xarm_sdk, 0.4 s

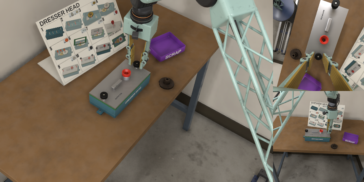R 837 -425 107, 0 0 -100, 98 18 0, 40. Camera 202 599 1249, 35 -57 -74, -81 -58 7
arm.set_servo_cartesian([836.8, -425.2, 106.9, 179.8, 0.1, 100.6])
arm.set_gripper_position(192)

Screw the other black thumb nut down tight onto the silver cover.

arm.set_servo_cartesian([836.7, -425.2, 106.9, 179.8, 0.1, 137.1])
